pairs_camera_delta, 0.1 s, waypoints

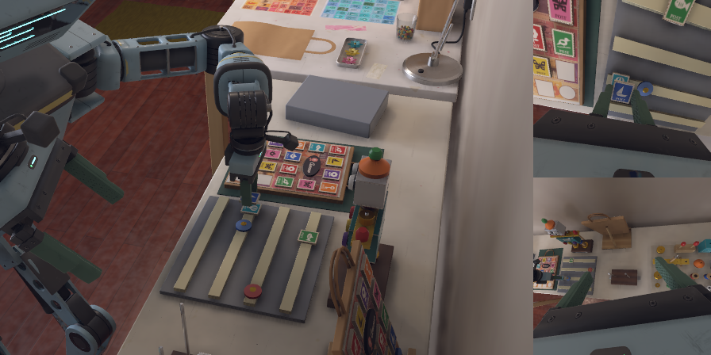R -184 58 736, 66 58 48, -3 66 -75, 110. L -36 34 1383, 1 78 62, -24 61 -76, 33. Base. Camera 951, -1 -78 -62

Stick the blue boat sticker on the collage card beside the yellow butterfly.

R: position x=-1 y=+1 z=-1 rotation rx=+0.1 ry=+0.1 rz=+0.3 | L: position x=+19 y=-42 z=+54 rotation rx=+0.3 ry=+0.7 rz=+0.7 grip=-7 | base forward=+0 left=+0 turn_left=+0.0
